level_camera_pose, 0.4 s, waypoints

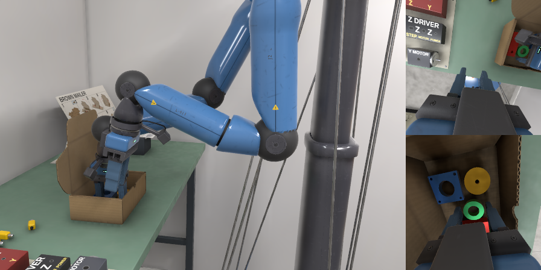R -253 456 1004, 1 99 13, 99 0 -14, 56. L -193 317 799, -21 98 3, 13 0 99, 35. Base. Camera 478, 1 24 97, 100 -3 0
R437614501501599513599500486056 L452579450479598503513500599035 B500500500

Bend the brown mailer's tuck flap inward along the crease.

R437592501501599513599500486045 L452579450478598502513500599035
